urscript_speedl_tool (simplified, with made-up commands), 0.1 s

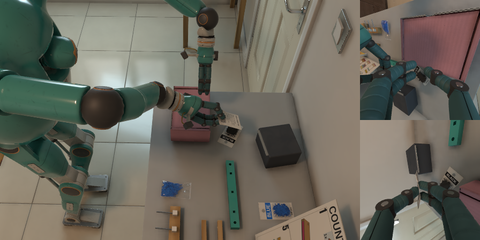R 124 927 701, 87 50 0, -50 87 0, 0, tips 0 -9 145, 12 4 146, -12 5 146. L 78 935 830, -3 82 -57, 3 57 82, 13, tips 0 16 146, 12 -14 147, -12 -15 147. Base. Camera 1073, 0 80 60, 100 0 0

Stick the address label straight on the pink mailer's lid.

right: speedl(in_tool([-0.155, 0.098, -0.178, 0.01, 0.20, 0.11]), a=5)
right: rq_move(255)
right: set_thumb([0.000, 0.000, 0.000])
right: set_index([0.000, 0.000, 0.000])
right: set_middle([0.000, 0.000, 0.000])
left: speedl(in_tool([0.000, 0.000, 0.000, 0.00, 0.00, 0.00]), a=5)
left: rq_move(227)
left: set_thumb([0.000, 0.000, 0.000])
left: set_index([0.000, 0.000, 0.000])
left: set_middle([0.000, 0.000, 0.000])
set_base([0.000, 0.000, 0.00])
